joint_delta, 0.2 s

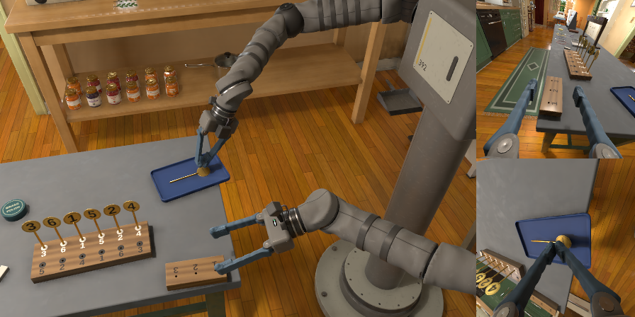R joints 77 23 -89 77 -141 75 -65, 702 -78 866, 43 11 -90, -87 -22 -45, 0. L joints 49 51 -72 105 8 -59 -81, 698 260 913, 94 -2 -34, -2 -100 0, 80. Camera 740 779 1693, -12 -71 -69, -98 18 -2

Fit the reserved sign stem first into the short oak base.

R500419520331536444431501 L500500500500499501500500
